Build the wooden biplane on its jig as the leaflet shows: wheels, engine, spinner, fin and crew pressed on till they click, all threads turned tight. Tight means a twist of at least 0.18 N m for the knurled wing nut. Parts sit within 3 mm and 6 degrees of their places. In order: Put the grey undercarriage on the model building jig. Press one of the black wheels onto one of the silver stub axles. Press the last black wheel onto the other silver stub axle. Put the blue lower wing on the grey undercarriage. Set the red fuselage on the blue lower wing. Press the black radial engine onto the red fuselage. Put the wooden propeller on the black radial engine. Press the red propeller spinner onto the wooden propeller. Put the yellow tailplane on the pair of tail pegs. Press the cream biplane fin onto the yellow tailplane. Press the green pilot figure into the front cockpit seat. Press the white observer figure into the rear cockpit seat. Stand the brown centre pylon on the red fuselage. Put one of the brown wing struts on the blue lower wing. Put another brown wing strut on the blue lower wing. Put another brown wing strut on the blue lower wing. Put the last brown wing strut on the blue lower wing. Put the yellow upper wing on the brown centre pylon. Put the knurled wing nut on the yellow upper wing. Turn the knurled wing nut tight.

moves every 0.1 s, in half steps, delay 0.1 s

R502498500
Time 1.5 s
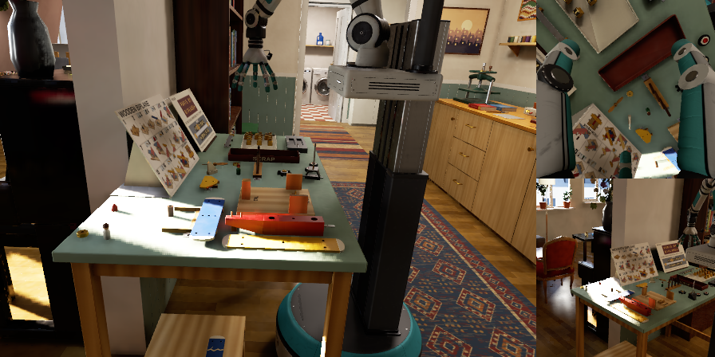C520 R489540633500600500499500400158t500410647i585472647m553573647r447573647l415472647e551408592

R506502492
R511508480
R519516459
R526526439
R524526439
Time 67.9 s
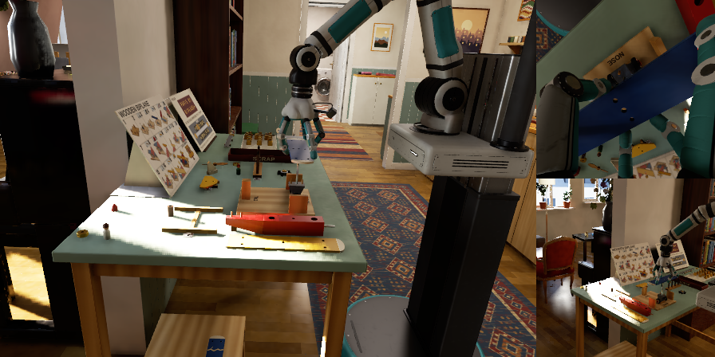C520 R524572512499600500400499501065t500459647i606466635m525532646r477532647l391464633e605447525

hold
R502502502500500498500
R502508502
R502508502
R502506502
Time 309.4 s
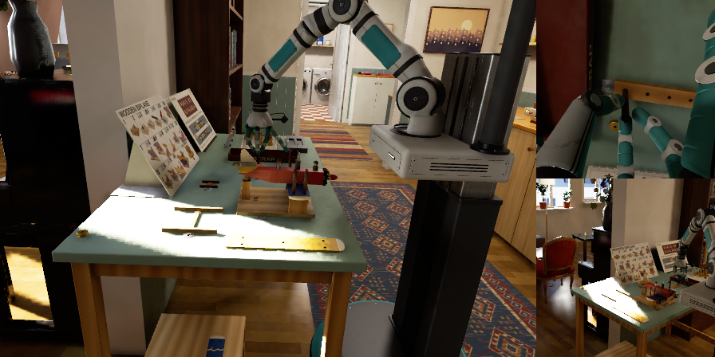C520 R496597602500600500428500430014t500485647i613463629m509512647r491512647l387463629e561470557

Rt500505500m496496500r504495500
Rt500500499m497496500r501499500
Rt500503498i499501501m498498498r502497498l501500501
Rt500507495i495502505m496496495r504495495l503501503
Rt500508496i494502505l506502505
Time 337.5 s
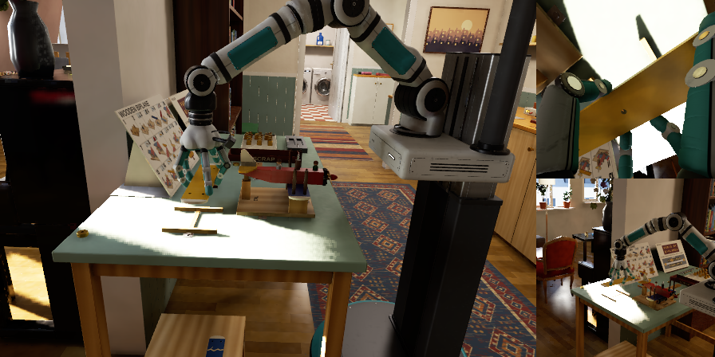C520 R460583478500600500400500501066t500460647i608465633m524534646r476534646l396466636e548474502

R573414538
R592440547
R604464552
R608482556
R610494556
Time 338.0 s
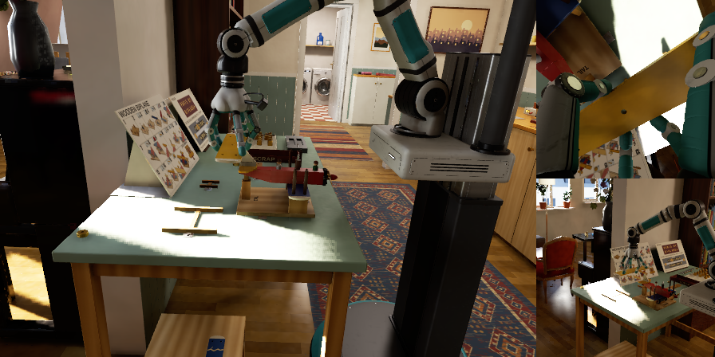C520 R481563489499600500400499501066t500460647i608465633m524534646r476534646l396466636e570455510

R610502556502500496500
R610504556
R608508556
R604514554
R586518545
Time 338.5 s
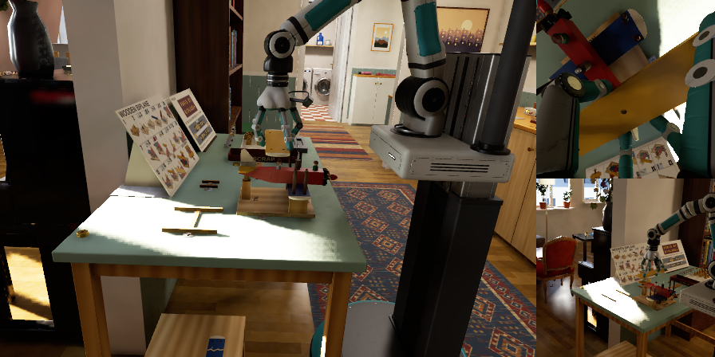C520 R510564504500600501400500501066t500460647i608465633m524534646r476534646l396466636e594445517

R565520532
R537526519
R516528509
R504518506
R502506504500502500500
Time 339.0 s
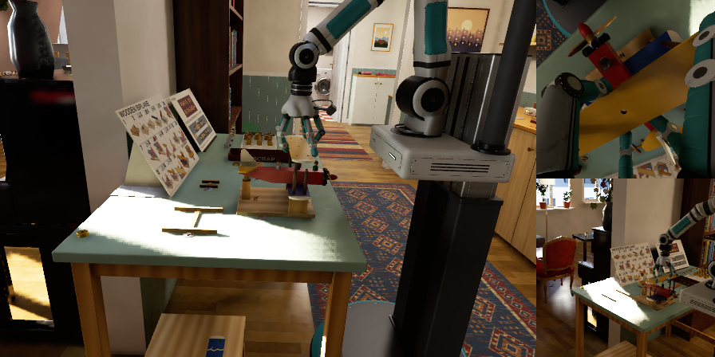C520 R525570511501600501400501501066t500460647i608465633m524534646r476534646l396466636e603444519

hold
hold
R500502500502500500500
R500508500
R500510502
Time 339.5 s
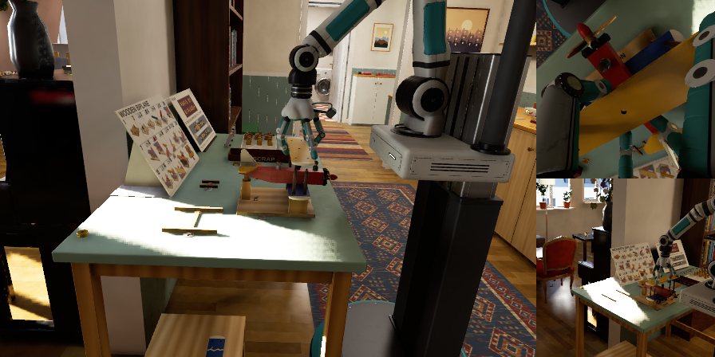C520 R525572511501600501400501502066t500460647i608465633m524534646r476534646l396466636e602444519

R502508502
R502506502
R502506502
hold
hold
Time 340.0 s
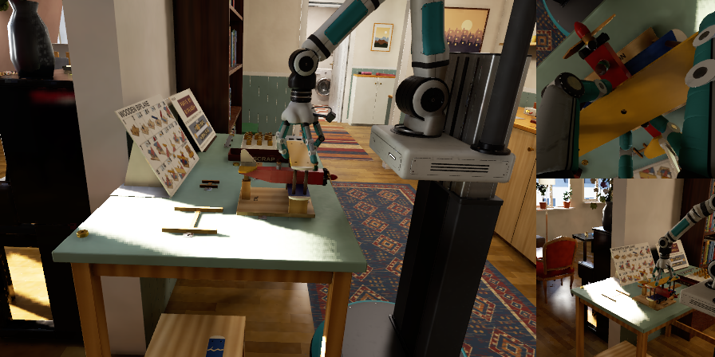C520 R525574511501600502400501502066t500460647i608465633m524534646r476534646l396466636e600444519

hold
R502502502
R502506502
R502508502
R502506502
hold
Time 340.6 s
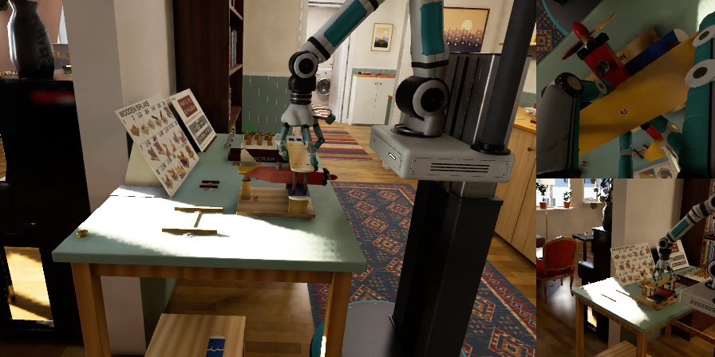C520 R525576511501600502400501502066t500460647i608465633m524534646r476534646l396466636e599444518

hold
hold
R500500502
hold
R502500500
R502500500
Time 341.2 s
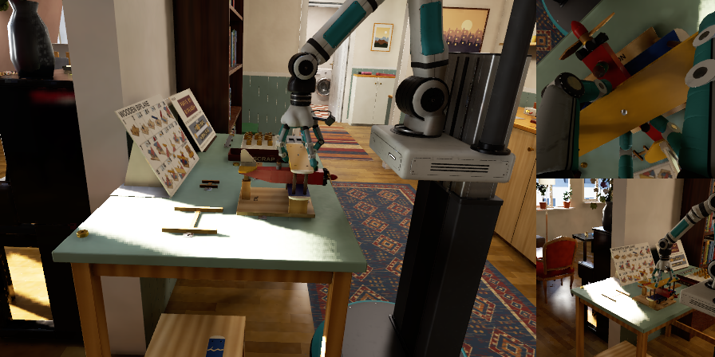C520 R525576511501600502400501502066t500460647i608465633m524534646r476534646l396466636e598444518

hold
R502500502
R502500502
R500500502
R500500502
hold
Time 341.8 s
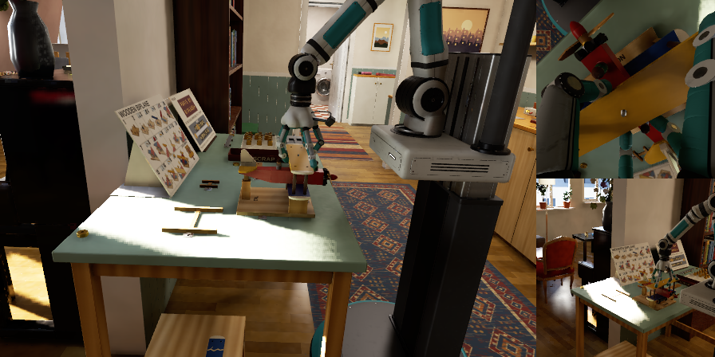C520 R524577511501600502400501502066t500460647i608465633m524534646r476534646l396466636e598444518

R502500502
hold
Rm501498500r499498500
R502500502
hold
hold
R502496502
R502494502
R502494502
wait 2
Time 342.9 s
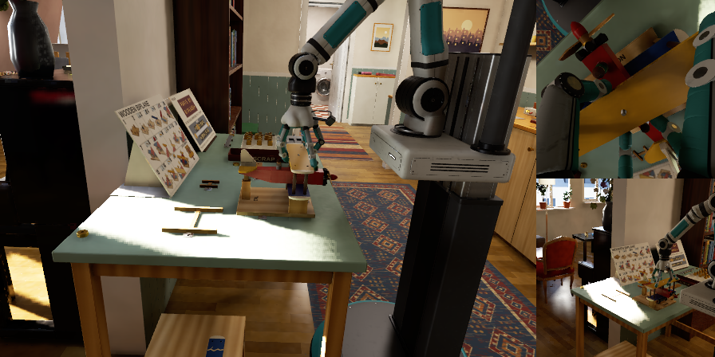C520 R525576511501600502400501502066t500460647i609465633m524533646r475534646l396466636e598444518

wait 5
R502500502m499499500r501499500
hold
hold
R500500500
hold
R500500502
R502500504
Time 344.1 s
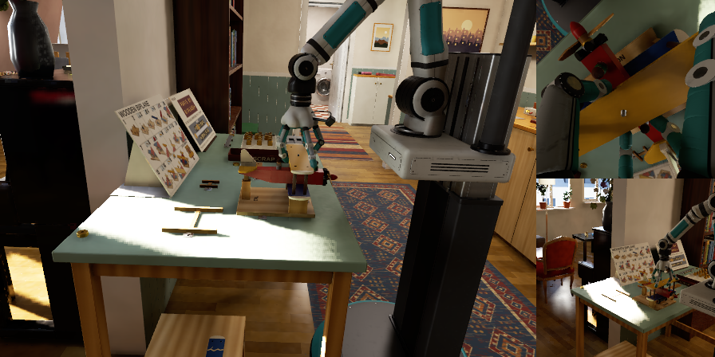C520 R525577511501600502400501502066t500460647i609465633m524534647r476534647l396466636e598444518

hold
hold
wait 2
R502496502
R502492502
hold
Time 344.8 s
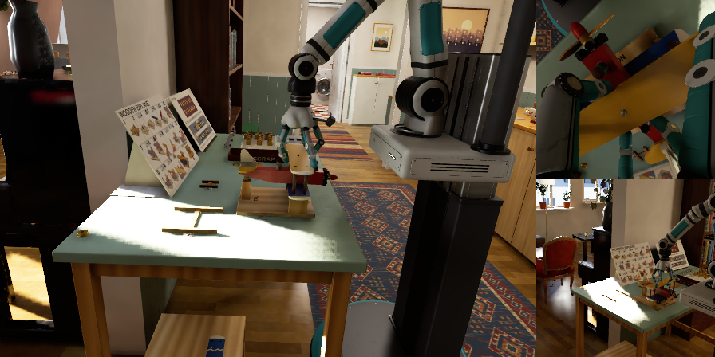C520 R525577511501600502400501502066t500460647i609465633m524534647r476534647l396466636e598444518

hold
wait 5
R502500502
R502500500
R502500500
R502500500
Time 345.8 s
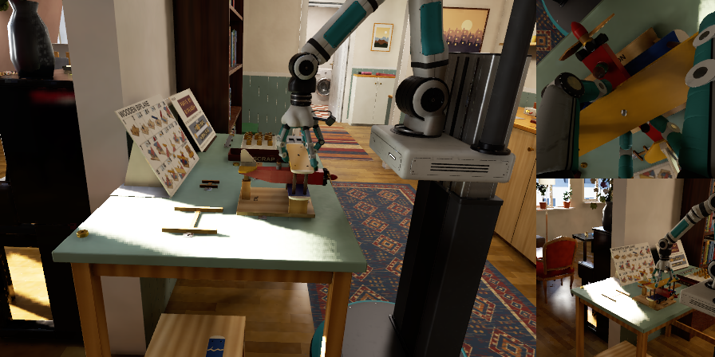C520 R525577511501600502400501502066t500460647i609465633m524534647r476534647l396466636e598444518

R500500502
R500500502
R500500502
R502500502
hold
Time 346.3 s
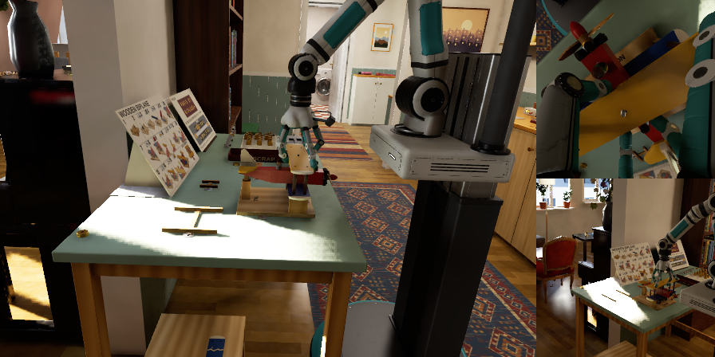C520 R525577511501600502400501502066t500460647i609465633m524534647r476534647l396466636e598444518

hold
R502496502
R502492502
hold
Rm501498499
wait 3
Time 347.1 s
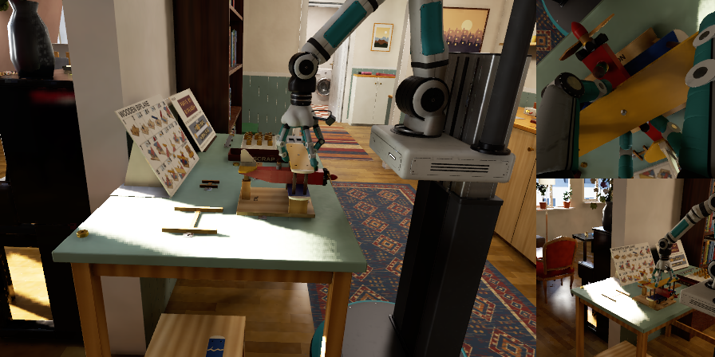C520 R525576511501600502400501502066t500460647i609465633m524534646r476534647l396466636e598444518

R502500504
hold
R504500502
R504500500
R502500500
R500500500
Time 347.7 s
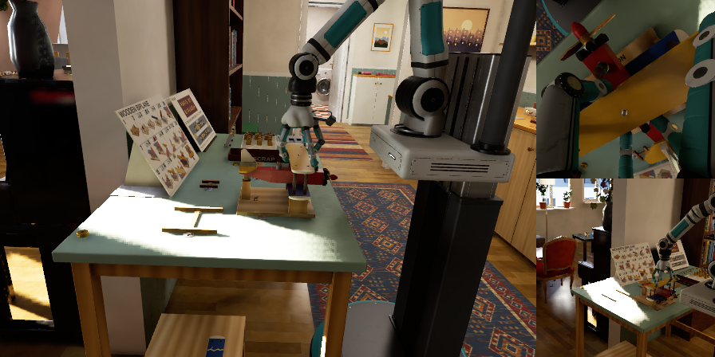C520 R525577511501600502400501502066t500460647i609465633m525534646r476534647l396466636e598444518

R500500500
R500500502
R500500502m499499500
R500500502
R502500502
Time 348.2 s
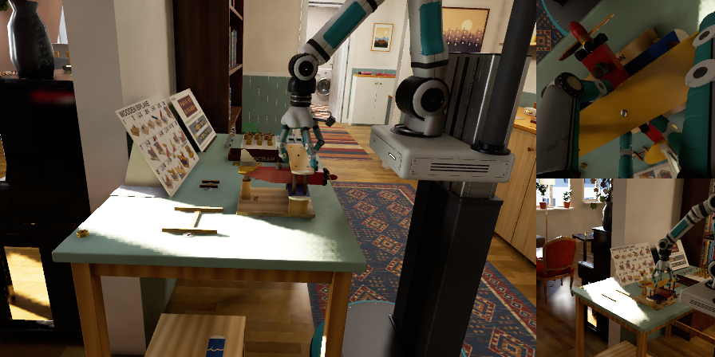C520 R525577511501600502400501502066t500460647i609465633m525534646r476534647l396466636e598445518

hold
hold
R502498502
R502496502
hold
R502496504
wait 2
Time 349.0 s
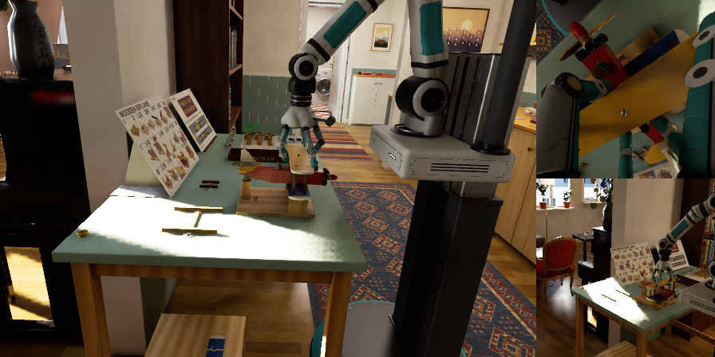C520 R525577511501600502400501502066t500460647i609465633m524534646r476534647l396466636e598444518

hold
R500500500
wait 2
R502500502
hold
R502502502
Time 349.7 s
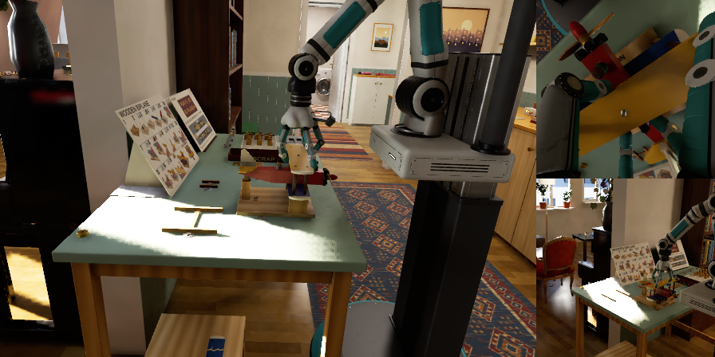C520 R525577511501600502400501502066t500460647i609465633m524534646r476534647l396466636e598444518

hold
hold
R502502502
hold
hold
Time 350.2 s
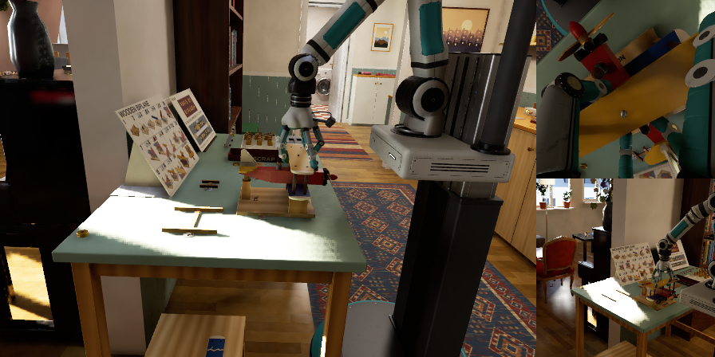C520 R525578511501600502400501502066t500460647i609465633m524534646r476534647l396466636e597445518

Rm499498500r500498499
hold
hold
Rt500501500m500499500r500499500l498499498
Rt500501500m500501500r500500501l499500500
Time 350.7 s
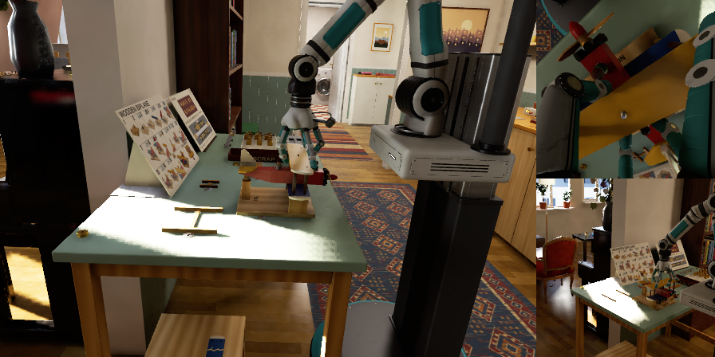C520 R525578511501600502400501502065t500460647i609465633m523533646r476533646l396466637e597445518

Rt500499500m501501500r500501500
Rm501502500r500501500
Rt500498500r499501500l500499500
Rm501502500r499502500
Rm501501500
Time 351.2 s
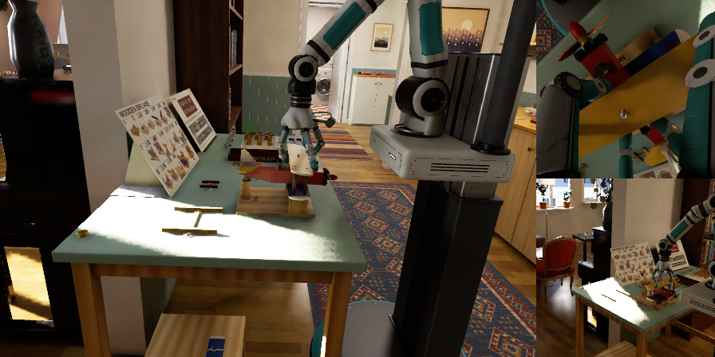C520 R525578511501600502400501502068t500459647i609465633m524535646r475535646l395465636e597445518

Rt500498500r499501500l499500499
R500498502i502499498r500499500l496500497
R500496502i503499497r500499500l495499496
Ri503499497l493498494
Ri504499496
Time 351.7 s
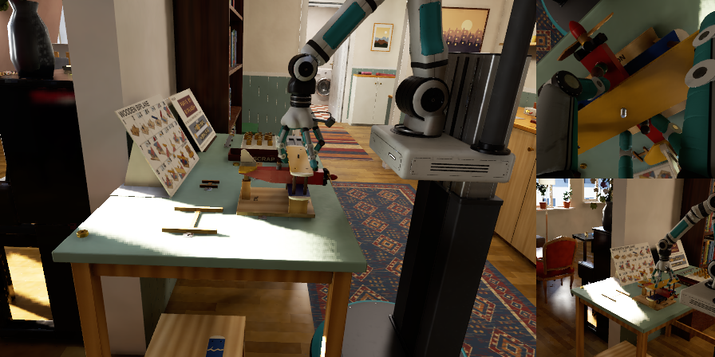C520 R525577511501600502400501502071t500457647i609464633m525535647r475535646l393465634e597445518

Rl496499496
hold
Rl497499497
Rt500499500m501501500r499501500
hold
R502490502
R502478502
R500466502
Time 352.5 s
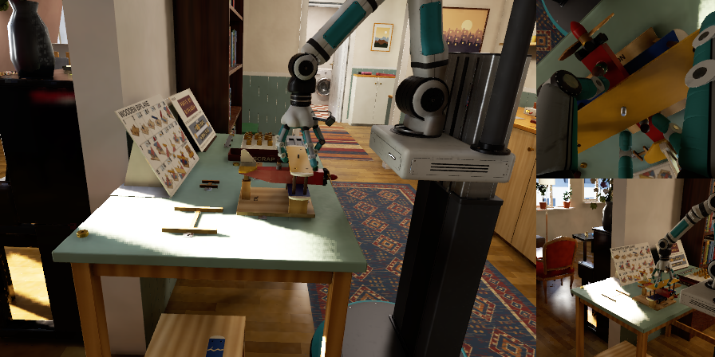C520 R525576511501600502400501502073t500456647i610464632m526536647r474536646l389464631e598444518

R500462502
R500470502
R502484502
R502496502
hold
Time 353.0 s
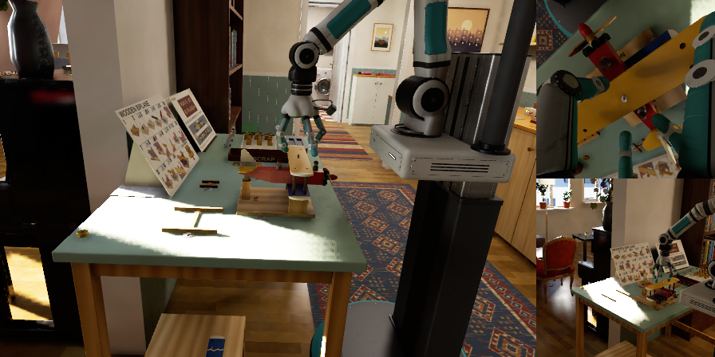C520 R524569511501600502400501502073t500456647i610464632m526536647r474536646l389464631e603444519

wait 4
R500500502
hold
hold
hold
B499502500
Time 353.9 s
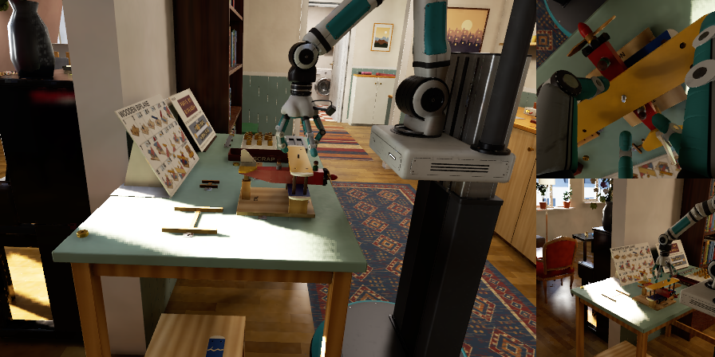C520 R524570511501600502400501502073t500456647i610464632m526536647r474536646l389464631e603444519

B498507500
B496514500
B493522500
B490529500
B488536500
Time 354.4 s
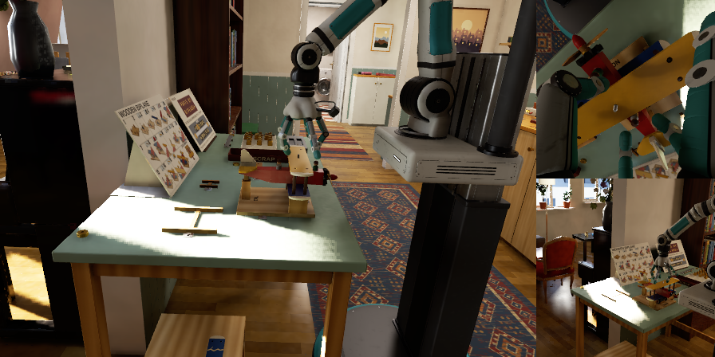C520 R526570504501600501400501502073t500456647i610464632m526536647r474536646l389464631e605444513

B486541501
B485545501
B484549500
B483552500
B483553500
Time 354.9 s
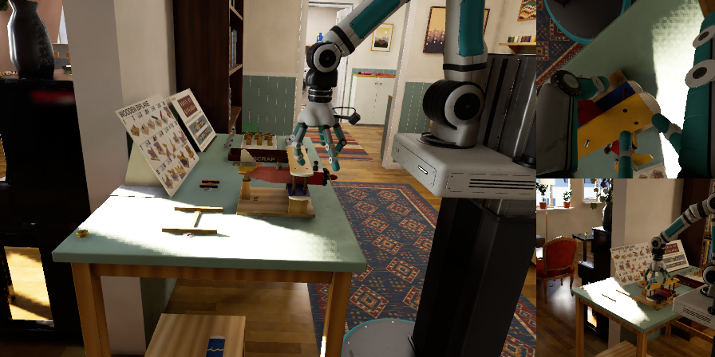C520 R534570480501600502400501502073t500456647i610464632m526536647r474536646l389464631e612444490

B483553501
B483552501
B483550500
B485548500
B486544500
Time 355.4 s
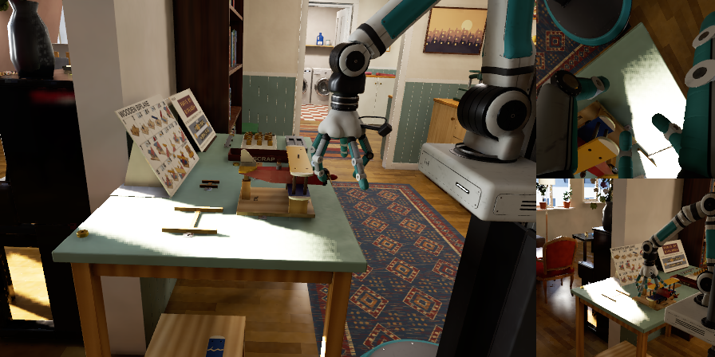C520 R543570451501600502400501502073t500456647i610464632m526536647r474536646l389464631e621444461

B488538500
B489532501
B491525501
B494518500
B497511500
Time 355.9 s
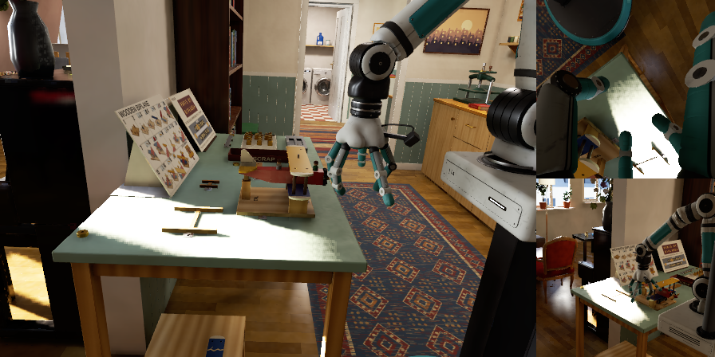C520 R549570432501600502400501501073t500456647i610464632m526536647r474536646l389464631e627444442

B499505500
B503507500
B507516500
B512528500
B516538500
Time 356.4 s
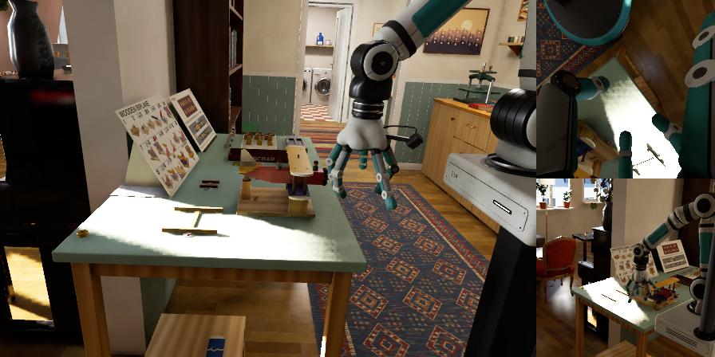C520 R548569427501600501400501501073t500456647i610464632m526536647r474536646l389464631e627444436

B520545500
B522551499
B524556499
B525560500
B526561500
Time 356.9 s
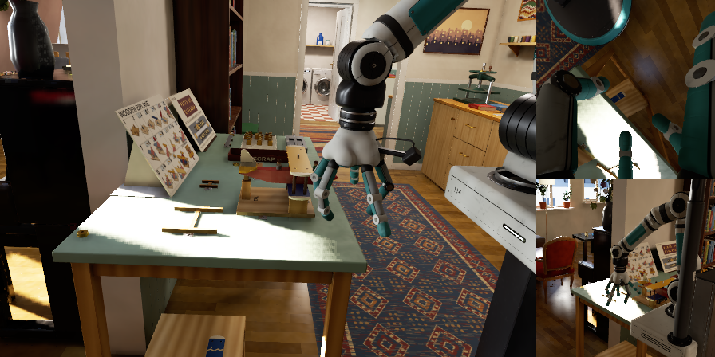C520 R536570399501600502400501502073t500456647i610464632m526536647r474536646l389464631e616444411

B526560500
B525556500
B522552500
B519546500
B516538500
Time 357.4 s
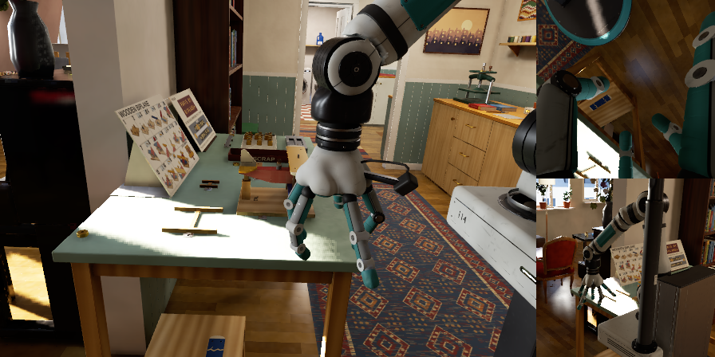C520 R522570368501600502400501502073t500456647i610464632m526536647r474536646l389464631e602444379

B512528500
B508518500
B504508500
B504503500
B509503500
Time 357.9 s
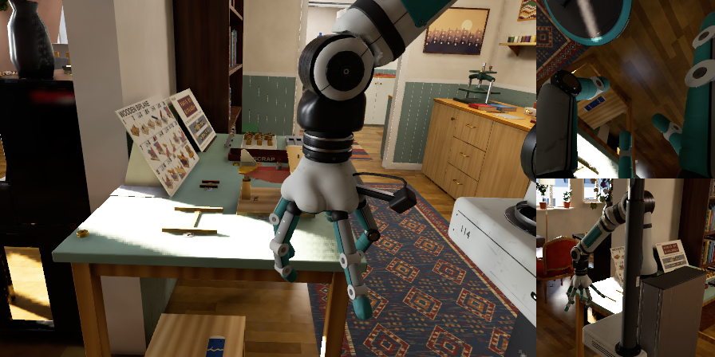C520 R517570358501600502400501502073t500456647i610464632m526536647r474536646l389464631e596444366

B518507500
B526512500
B533515500
B539517501
B545519501
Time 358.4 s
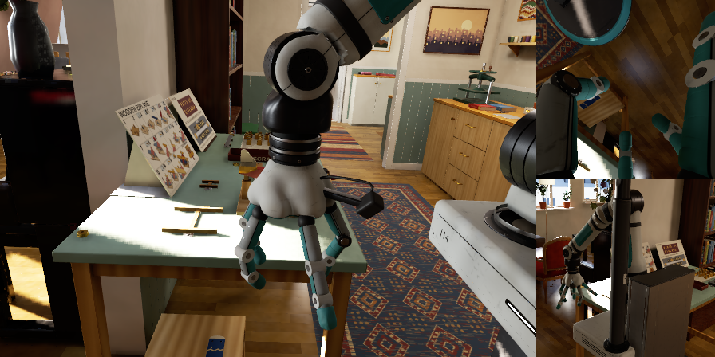C520 R504569352501600502400501501073t500456647i610464632m526536647r474536646l389464631e585444361

B549521501
B552523501
B554524501
B555524501
B555524501
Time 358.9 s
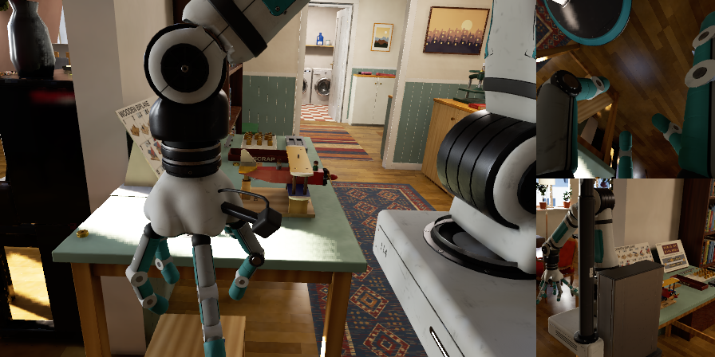C520 R476570340501600502400501501073t500456647i610464632m526536647r474536646l389464631e558444349

B554523500
B552522500
B549521501
B544520501
B539517501
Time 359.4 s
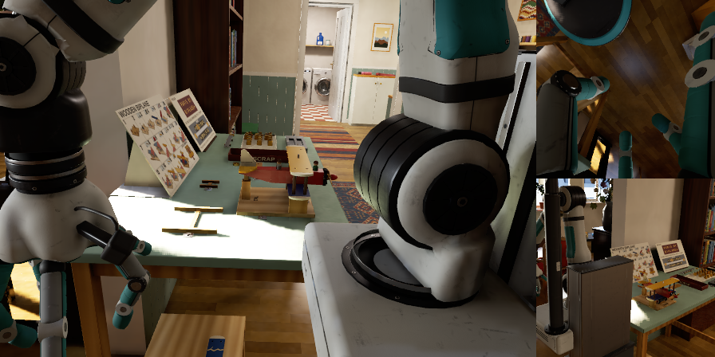C520 R448570327501600502400501501073t500456647i610464632m526536647r474536646l389464631e529444337

B533514500
B526511500
B518508500
B510505500
hold
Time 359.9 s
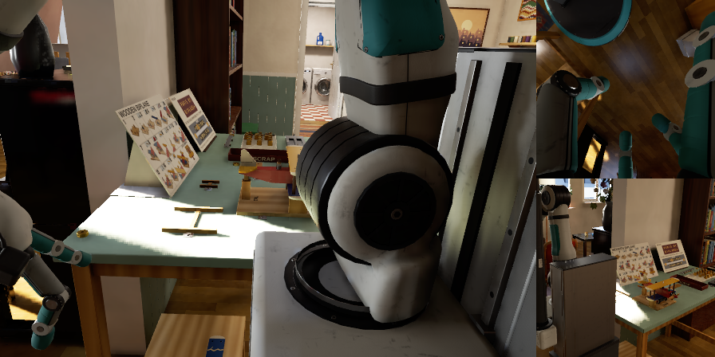C520 R433570321501600502400501501073t500456647i610464632m526536647r474536646l389464631e513444330

hold
hold
hold
hold
hold
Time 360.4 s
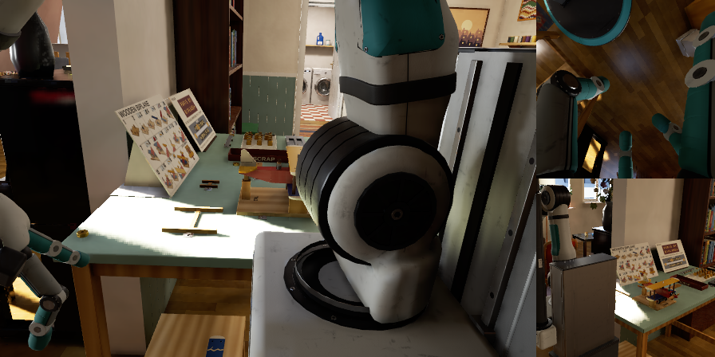C520 R433570321501600502400501501073t500456647i610464632m526536647r474536646l389464631e512444329

hold
Rt500499500i503499497m501501500r499501500
Rt500490503i498501502m506508503r494508503l503501503
Rt500476504i488504509m516521504r485521504l513505510
Rt500463501i480506512m521529501r478530501l521507514
Rt500467497i480507511m520528497r480528497l521507512
Ri487504506l512504505
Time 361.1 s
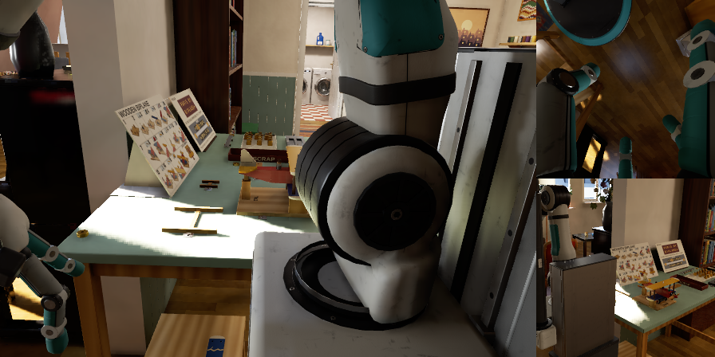C520 R433570321501600502400501501121t500431651i599468640m540555651r460555651l402468641e512444329

Rt500489497r494508497
hold
Rt500498499
R500500508t500509500i496501500m499498499r501498500l501500499
R495502522t500513500i493502500m497495500r504495500l505502500
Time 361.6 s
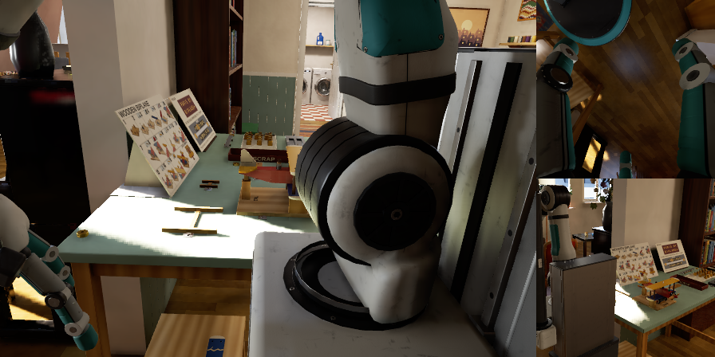C520 R433570321501600502400501501158t500409646i586472646m552573647r447572647l415472647e512444329

R489506540t500512500i491503500m495493500r505493500l508503500
R481512564t500509500i491503500m495492500r506492500l510503500
R476516581t500506500i490503500m494492500r506492500l510503500
R474516587t500504500i490503500m494492500r506491500l510503500
R474516587t500504500i490504500m494491500r506491500l510503500
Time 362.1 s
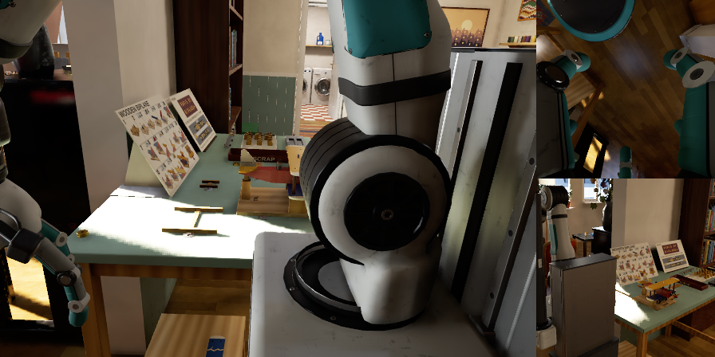C520 R429572333501600501400501501136t500426647i573476647m545562647r455562647l427476647e506444331

R474516587t500505500i490504500m494491500r507491500l510503500
R474516587t500506500i489504500m494491500r507491500l510503500
R474516587t500507500i489503500m493491500r507491500l511503500
R476516587500500502500t500507500i489503500m493491500r507491500l511504500
R476516587t500508500i489503500m493491500r507491500l511504500
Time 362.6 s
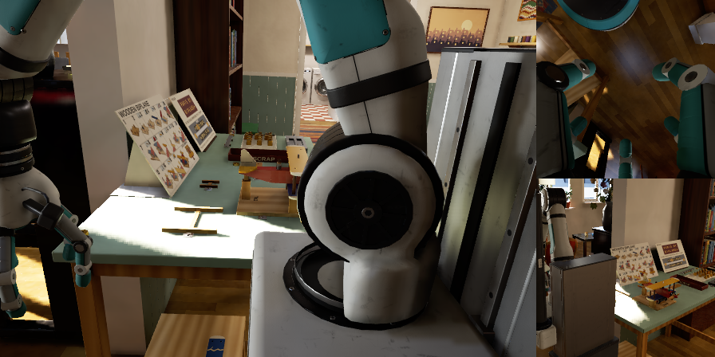C520 R421577357501600501400501501109t500434647i557482647m536549647r465549647l442481647e495448337

R474516587t500508500i489504500m493491500r507491500l511504500
R474516585t500508500i489504500m493491500r507491500l511503500
R476516585t500509500i489504500m493490500r507490500l511503500
R476516585t500510500i489504500m493490500r507490500l511504500
R476516585t500511500i489504500m493490500r507490500l511504500
